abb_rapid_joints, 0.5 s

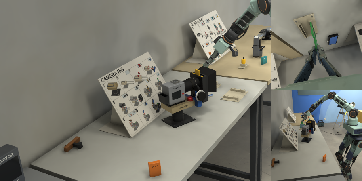R joints 38 52 -7 73 57 36 -82, 663 -412 144, 64 -1 -77, 2 100 0, 5. Torso joints 417. Base. Camera -191 1514 870, 53 -76 -38, -84 -54 -10
MoveAbsJ [37.7,51.5,-7.3,73.3,57.0,36.1,-81.6], vmax, fine, tool0;
g_MoveTo 4.7;
Set_torso [416.9];
Set_base [0.0,0.0,0.0];

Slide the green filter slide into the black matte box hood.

MoveAbsJ [29.9,37.6,-13.8,82.9,53.1,37.1,-71.1], vmax, fine, tool0;
g_MoveTo 0.0;
Set_base [0.2,0.2,0.0];
